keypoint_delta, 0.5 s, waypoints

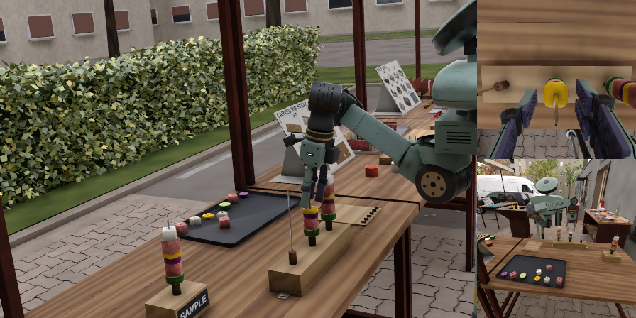R 134 436 1305, -18 98 11, 51 0 86, 46. Base. Camera 1437, -2 24 97, 100 9 0

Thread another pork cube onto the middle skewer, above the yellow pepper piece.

R476433537503499499490499495 B500500500
